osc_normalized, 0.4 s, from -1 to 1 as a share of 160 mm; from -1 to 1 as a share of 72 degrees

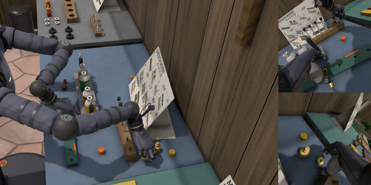R 655 -408 40, 0 0 -100, 35 -94 0, 53, tips 15 13 125, 24 81 126, 6 81 125, -10 40 66, -21 39 59. L 347 -166 67, 0 -17 -99, -100 3 0, 64, tips 15 -8 125, 21 -86 126, 4 -86 125, -13 -87 122, -27 -88 109. Base. Camera 315 -1221 1129, 26 72 -64, 96 -29 5

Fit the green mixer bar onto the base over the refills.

[-0.003, -0.002, -0.002, 0.000, 0.000, 0.000, -0.11, 0.000, 0.000, 0.000, 0.000, 0.000, 0.000, 0.000, 0.000, 0.000, 0.000, 0.000, 0.000, 0.000, 0.000, 0.000, -0.002, -0.001, -0.023, 0.000, 0.000, 0.000, -0.33, 0.000, 0.000, 0.000, 0.000, 0.000, 0.000, 0.000, 0.000, 0.000, 0.000, 0.000, 0.000, 0.000, 0.000, 0.000, 0.000, 0.000, 0.000]
